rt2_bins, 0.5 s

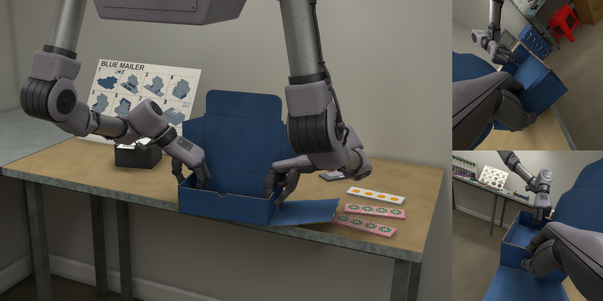R 237 -140 848, -32 21 -92, 3 98 21, 0, tips 14 40 124, 21 52 125, 5 53 125, -12 42 56, -28 39 51. L 235 94 841, 23 0 -97, -12 99 -3, 15, tips 15 -32 124, 22 -62 124, 5 -63 124, -12 -43 56, -28 -40 51. Base. Camera -984 -604 1415, 85 42 -32, 44 -90 1

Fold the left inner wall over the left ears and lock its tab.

0 128 128 128 128 128 128 255 128 128 128 128 128 128 128 128 128 128 128 128 128 128 128 127 125 128 142 136 132 212 128 128 128 128 128 128 128 128 128 128 128 129 128 128 128 128 128 128
